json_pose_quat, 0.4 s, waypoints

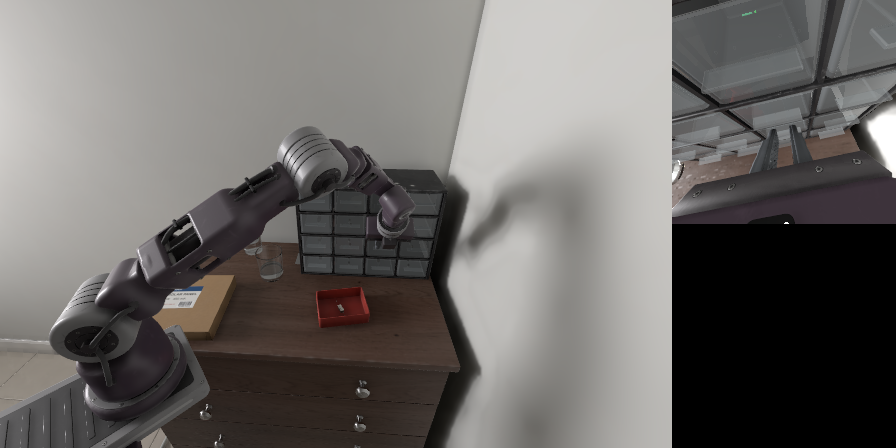R 701 12 958, 43 43 -79, 71 -71 0, 20. Camera 169 -392 1411, 57 65 -51, 75 -66 0
{"arm": {"position": [0.701, 0.012, 0.958], "rotation": [0.124, -0.874, -0.361, -0.299], "gripper": 0.020}}

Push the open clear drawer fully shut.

{"arm": {"position": [0.679, -0.010, 0.970], "rotation": [0.126, -0.874, -0.363, -0.299], "gripper": 0.060}}
